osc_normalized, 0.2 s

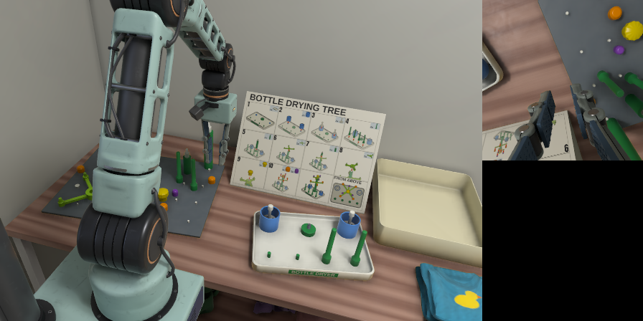R 484 4 170, -1 -1 -100, 2 100 -1, 25. Base. Camera -325 -262 747, 80 19 -57, 27 -96 5

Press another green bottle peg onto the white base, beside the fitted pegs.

[0.099, 0.243, -0.027, 0.004, 0.002, 0.144, 0.64, 0.000, 0.000, 0.000]
